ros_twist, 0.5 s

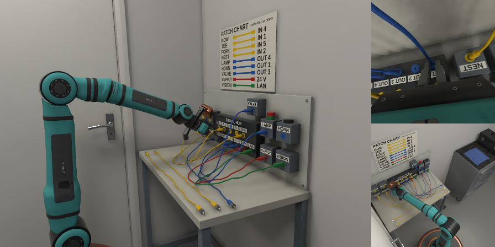R 785 33 93, 79 -7 -61, 9 100 0, 12. Camera 63 -1054 406, 45 88 -18, 89 -46 -3

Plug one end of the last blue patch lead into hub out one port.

twist: {linear: {x: 0.003, y: -0.001, z: 0.000}, angular: {x: 0.00, y: 0.00, z: 0.00}}
gripper: {position: 0.000}
